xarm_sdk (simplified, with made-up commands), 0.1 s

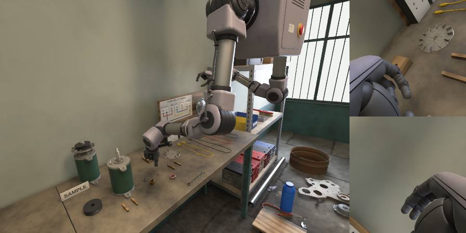R 544 -221 428, 71 29 -65, 60 24 76, 36, tips 15 22 124, 23 73 126, 5 73 125, -11 40 66, -27 38 59. L 376 326 65, 0 0 -100, -90 43 0, 9, tips 15 -30 108, 22 -63 110, 5 -44 74, -11 -40 66, -27 -38 59. Base. Camera -305 738 556, 74 -61 -29, -65 -76 -6
right.set_servo_cartesian([543.6, -221.0, 428.1, 130.4, 0.0, 112.1])
right.set_gripper_position(320)
right.move_thumb(14.7, 21.5, 124.3)
right.move_index(22.8, 72.7, 125.7)
right.move_middle(5.0, 72.5, 125.2)
right.move_ring(-11.3, 40.2, 66.2)
right.move_little(-27.0, 37.6, 59.3)
left.set_servo_cartesian([376.5, 326.2, 65.1, 179.8, 0.2, -115.7])
left.set_gripper_position(75)
left.move_thumb(15.1, -29.8, 108.2)
left.move_index(22.3, -62.9, 109.8)
left.move_middle(5.0, -43.7, 74.2)
left.move_ring(-11.3, -40.2, 66.1)
left.move_little(-27.1, -37.7, 59.3)
base.move(0.0, 0.0, 0.0)

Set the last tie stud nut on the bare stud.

right.set_servo_cartesian([543.6, -221.0, 428.1, 130.4, 0.0, 112.2])
right.set_gripper_position(321)
right.move_thumb(14.8, 21.3, 124.3)
right.move_index(22.9, 72.8, 125.7)
right.move_ring(-11.5, 40.2, 65.5)
right.move_little(-27.1, 37.7, 59.1)
left.set_servo_cartesian([376.5, 326.2, 55.1, 179.8, 0.1, -115.6])
left.set_gripper_position(71)
left.move_thumb(15.2, -30.2, 107.9)
left.move_index(22.1, -63.3, 109.1)
left.move_middle(5.0, -43.8, 73.8)
left.move_ring(-11.4, -40.2, 66.2)
left.move_little(-27.2, -38.0, 59.1)
